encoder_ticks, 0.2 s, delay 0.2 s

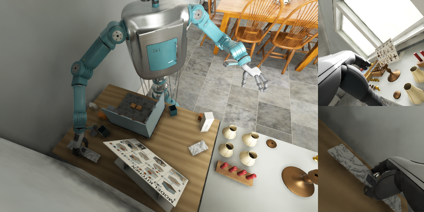R joints 10 62 -21 65 37 -37 51, 409 -654 48, 0 -1 -100, 71 -71 1, 46, tips 16 42 122, 21 103 125, 4 103 126. L joints 16 47 -7 119 16 -57 37, 546 359 303, 52 5 -85, -85 -8 -52, 96, tips 15 12 123, 21 -106 124, 4 -106 125. Torso joints 391. Base. Camera 869 -268 917, -55 15 -82, 35 94 -6
2160,2752,1807,2786,2471,1623,2632,46,16,42,122,21,103,125,4,103,126,2226,2579,1966,3403,2226,1398,2469,96,15,12,123,21,-106,124,4,-106,125,391,0,0,2048

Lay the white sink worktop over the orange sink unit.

2270,2870,1810,2897,2718,1287,2496,32,15,46,121,21,101,125,4,102,126,2226,2579,1967,3403,2226,1398,2470,96,15,12,123,21,-106,124,4,-106,125,391,0,0,2048
